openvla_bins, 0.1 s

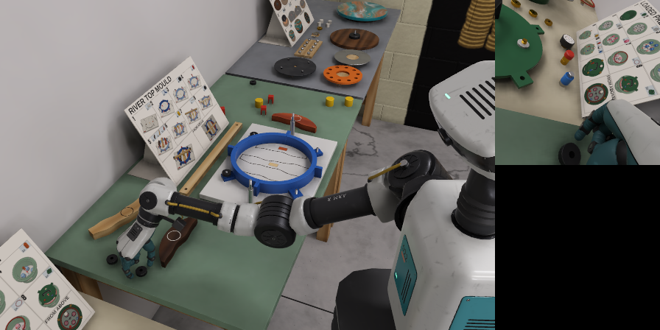R -285 275 1193, 0 79 62, -72 43 -54, 27, tips 15 18 124, 15 76 125, 7 44 74, -10 40 66, -21 39 59. Base. Camera 970, -1 -79 -61

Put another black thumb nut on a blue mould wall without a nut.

128 129 129 128 128 128 70 128 128 128 128 128 128 128 128 128 128 128 128 128 128 128 128 128 128
